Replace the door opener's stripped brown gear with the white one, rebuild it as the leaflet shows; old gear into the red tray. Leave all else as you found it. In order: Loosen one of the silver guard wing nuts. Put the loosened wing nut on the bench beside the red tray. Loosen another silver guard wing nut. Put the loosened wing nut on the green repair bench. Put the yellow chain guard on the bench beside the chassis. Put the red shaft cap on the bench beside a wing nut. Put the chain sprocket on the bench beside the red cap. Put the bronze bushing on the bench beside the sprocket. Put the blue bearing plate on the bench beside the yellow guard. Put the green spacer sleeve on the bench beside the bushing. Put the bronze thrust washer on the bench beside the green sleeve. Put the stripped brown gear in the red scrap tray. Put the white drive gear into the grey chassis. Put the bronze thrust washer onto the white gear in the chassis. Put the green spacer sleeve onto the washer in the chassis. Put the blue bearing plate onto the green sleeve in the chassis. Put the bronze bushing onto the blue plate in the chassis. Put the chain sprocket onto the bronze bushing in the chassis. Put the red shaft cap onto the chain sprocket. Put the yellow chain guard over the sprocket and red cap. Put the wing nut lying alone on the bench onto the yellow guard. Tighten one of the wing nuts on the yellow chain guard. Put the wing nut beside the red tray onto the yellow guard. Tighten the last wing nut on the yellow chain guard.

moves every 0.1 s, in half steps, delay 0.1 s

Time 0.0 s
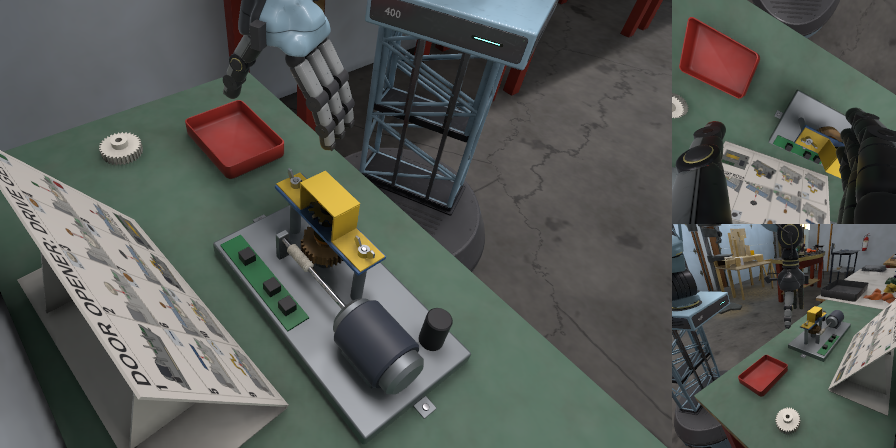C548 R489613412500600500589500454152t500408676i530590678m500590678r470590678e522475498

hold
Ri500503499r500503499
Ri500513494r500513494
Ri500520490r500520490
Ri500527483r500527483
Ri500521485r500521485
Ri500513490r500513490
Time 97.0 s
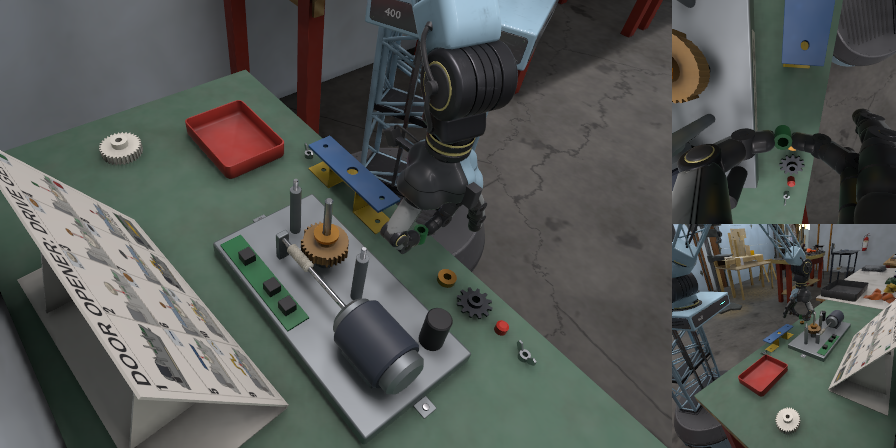C548 R545650381500600500579500562017t500478657i530598675m500518660r470595677e516498459

R536574504
R515552502
R502528501
R500516502
R500508500
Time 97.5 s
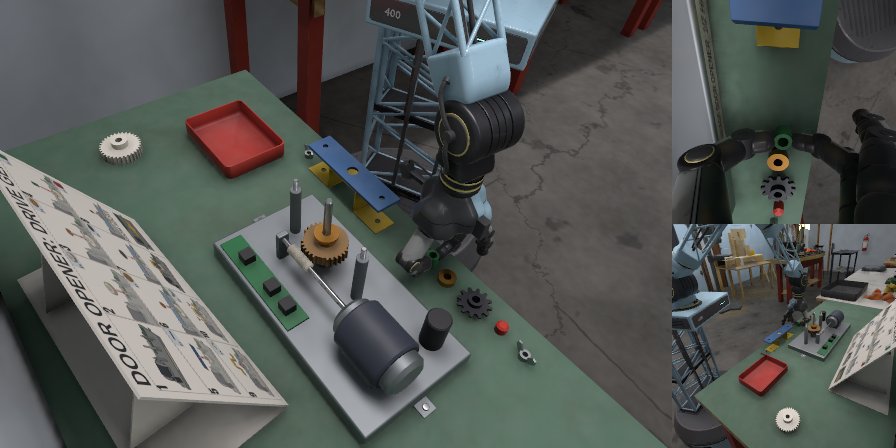C548 R552665381500600500579500562017t500478657i530598675m500518660r470595677e520506448

hold
hold
R498500500500502500500t500502499m500496498
Rt500500501m500499500
Rt500499500m500501500
R500502500
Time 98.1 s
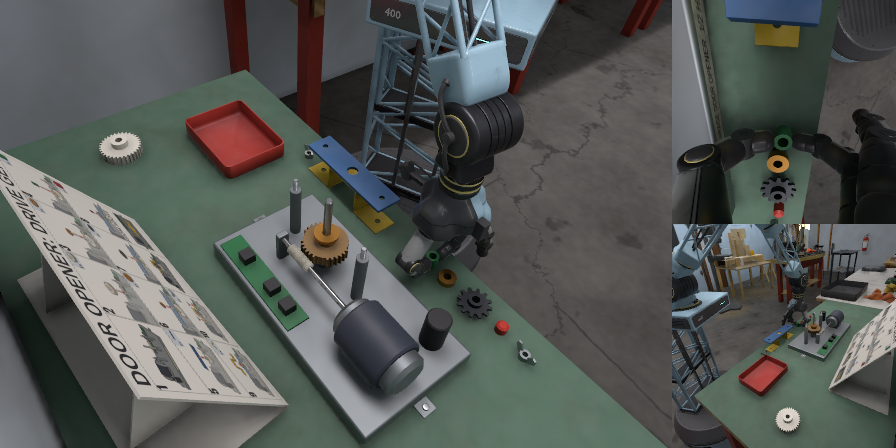C548 R552665381500600500579500561018t500477658i530598675m500518660r470595677e520506448

Rt500499500
Rt500498500m500501500
Rt500494500i500502499m500505500r500502499
R500494500t500493501i500514492m500508500r500516491
R500484500t500496500i500516490m500506500r500520488
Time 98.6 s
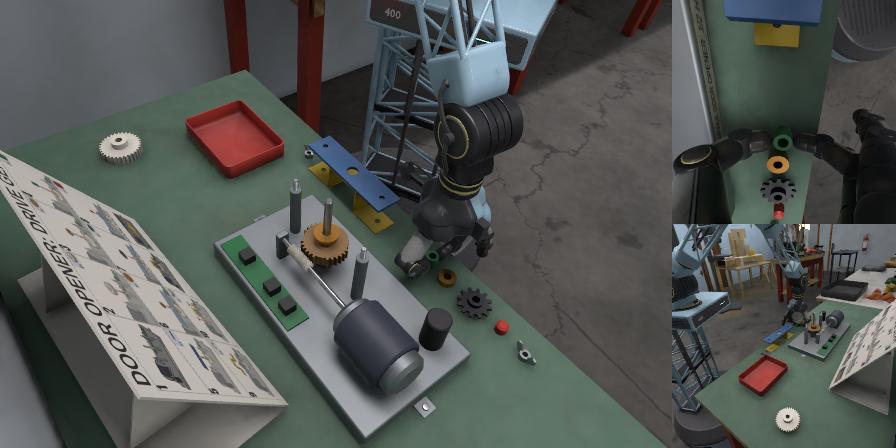C548 R552665381500600500579500561026t500473657i530599675m500522660r470596676e520507447

R500472500t500499500i500515490r500519488
R498462500t500502500i500513490m500500501r500514490
R489448498t500498500i500511491m500503500r500510492
R472430496t500496500m500505500r500507494
R451416493i500504496
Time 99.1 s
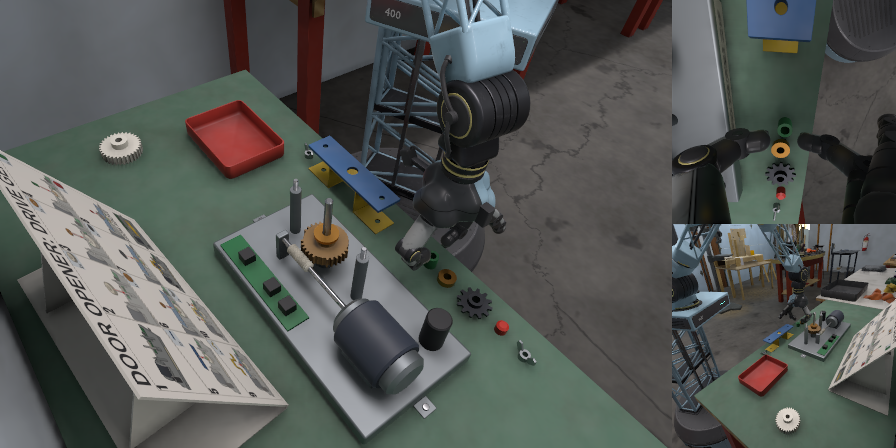C548 R550656381500600500579500561034t500471657i530622659m500528660r470621660e520502452

R434414491
R426416491
R421418490t500499501
R420418491i500501500
R419418489
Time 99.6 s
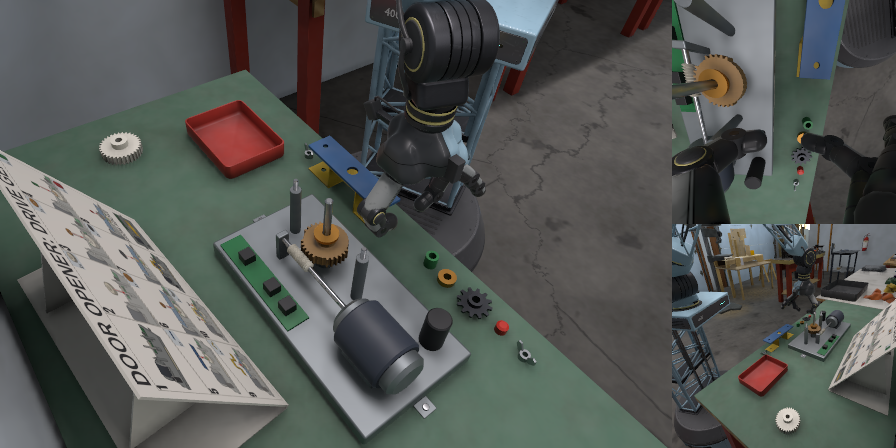C548 R533634379500600499579500561041t500467658i530624657m500531660r470624657e514494467

R419422489
R415428488
R417458489
R426502491
R447542494
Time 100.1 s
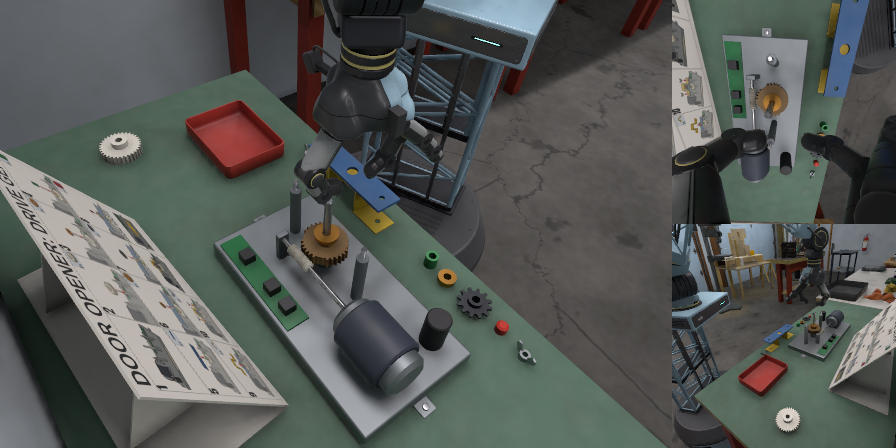C548 R512618377500600500579500561041t500467658i530625657m500531660r470624657e508491477

R476564496
R496574499
R502582500
R500574500
R500560500
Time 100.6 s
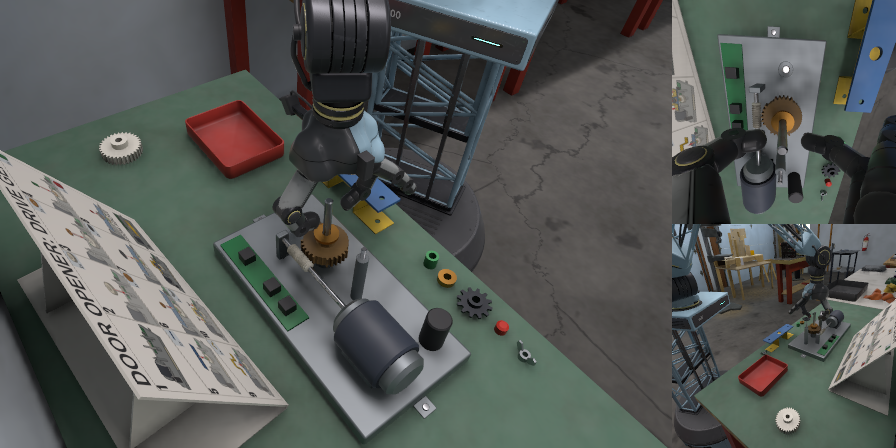C548 R507636376500600500579500561041t500467658i530625657m500531660r470624657e502498471

R502538500
R500522500
R500510502
hold
hold
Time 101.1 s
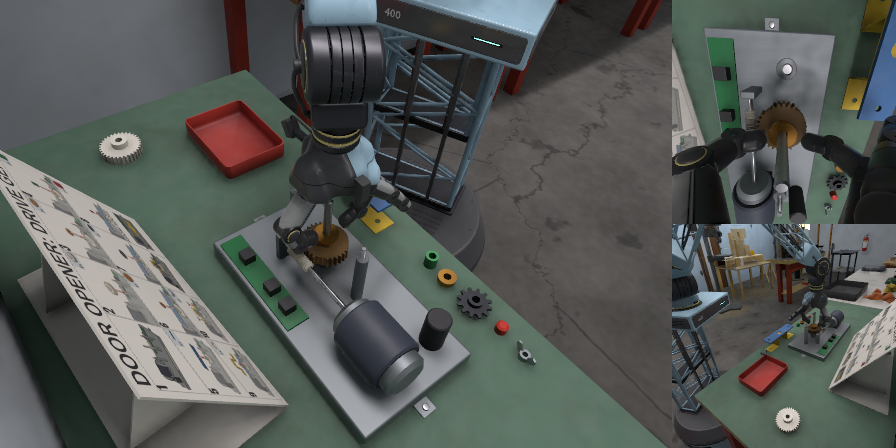C548 R507643376500600500579500561041t500467658i530625657m500531660r470624657e500502467

Rt500501500
R500500500500498500500t500505500m500496500
Rt500506500m500495500
Rm500495500
Rt500499500m500495500
R500498500m500495500
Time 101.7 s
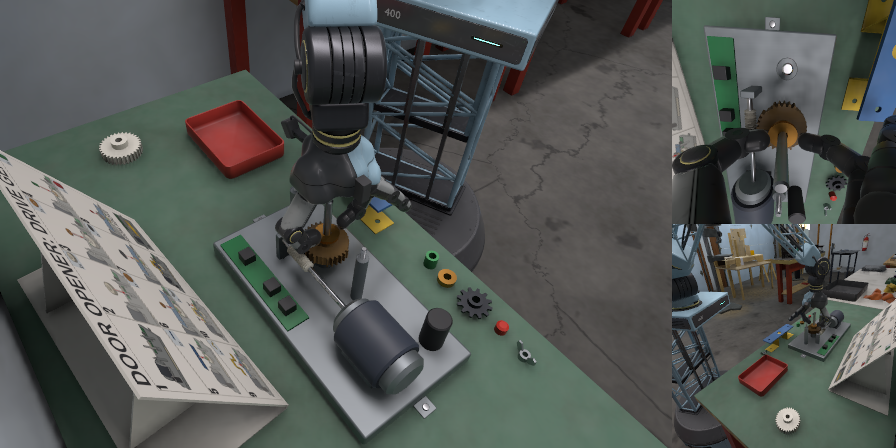C548 R507643376500600500579500562033t500471658i530625657m500527660r470624657e500502467

Rm500495500
Rt500500499m500500501
Rt500503499i500499501m500497499r500499501
Rt500506498i500496504m500493497r500495504
Rt500508497i500492507m500489495r500492506
Ri500491507r500492506
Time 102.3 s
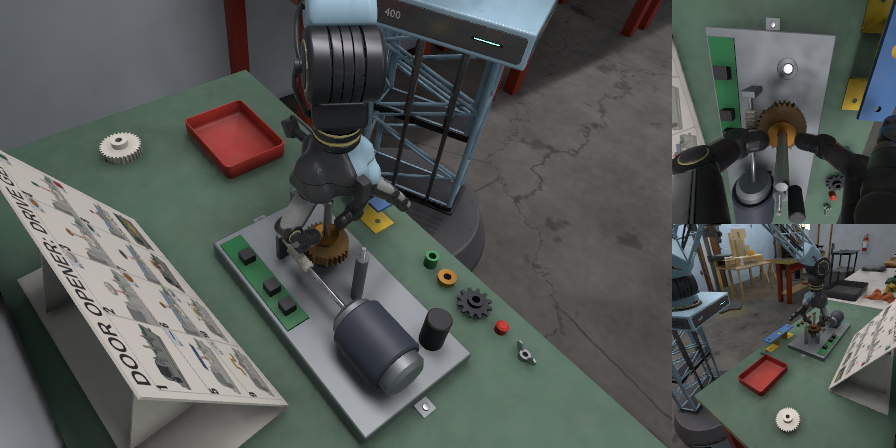C548 R507643376500600500579500562030t500470658i530624658m500523660r470622658e500502467

Rt500508497i500492507m500488495r500492506
Ri500492506r500492505
Ri500492505r500492505
Ri500492505m500488494r500492505
R500490500
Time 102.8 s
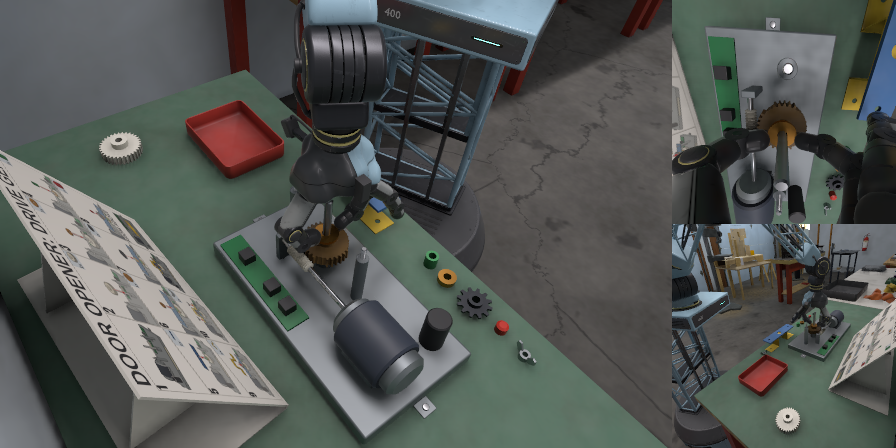C548 R507643376500600500579500562029t500470658i530610669m500523661r470609667e501502467

R500474500i500493504r500494504
R500448500r500494504
R500428502r500493504
R500416500i500497501r500492504
R500414502
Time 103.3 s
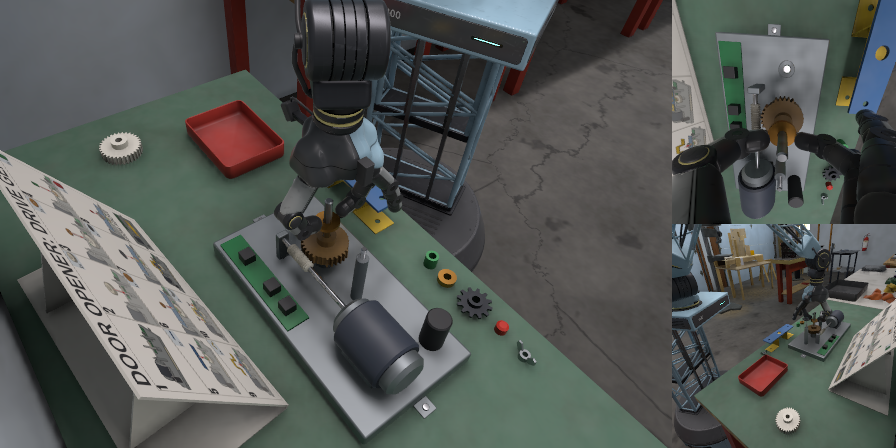C548 R507634376500600500579500562029t500471658i530601674m500523661r470600674e502498471

R516424506i500497501
R546440518i500496502
R575476529
R591518533e530480505
R586558532e519498485
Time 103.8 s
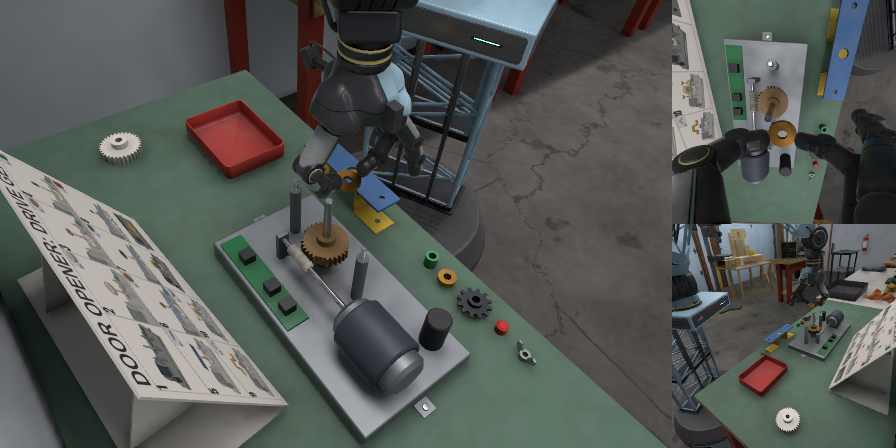C548 R516617379500600500579500562029t500471658i530596676m500523661r470595676e510489479

R573582529
R564594526
R559600523
R555602524
R555600524
